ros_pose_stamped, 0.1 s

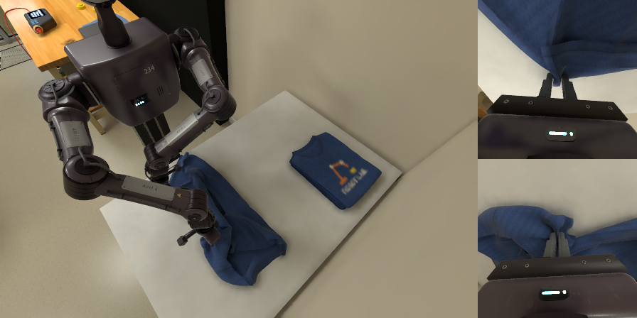R 588 -110 35, 9 0 -100, -100 -4 -9, 4. L 322 -168 16, 13 -25 -96, 99 4 12, 19. Base. Camera 819 -166 942, -41 35 -84, 65 76 0
right_pose: {position: {x: 0.5880, y: -0.1100, z: 0.0349}, orientation: {x: -0.719, y: 0.694, z: -0.033, w: 0.031}}
right_gripper: {position: 0.0044}
left_pose: {position: {x: 0.3223, y: -0.1680, z: 0.0162}, orientation: {x: 0.691, y: 0.708, z: -0.045, w: 0.136}}
left_gripper: {position: 0.0189}
base: {forward: 0.0000, left: 0.0000, turn_left: 0.000}

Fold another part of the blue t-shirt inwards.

right_pose: {position: {x: 0.5882, y: -0.1102, z: 0.0348}, orientation: {x: -0.720, y: 0.693, z: -0.033, w: 0.031}}
right_gripper: {position: 0.0000}
left_pose: {position: {x: 0.3287, y: -0.1672, z: 0.0129}, orientation: {x: 0.692, y: 0.708, z: -0.042, w: 0.138}}
left_gripper: {position: 0.0117}
base: {forward: -0.0001, left: 0.0000, turn_left: 0.000}
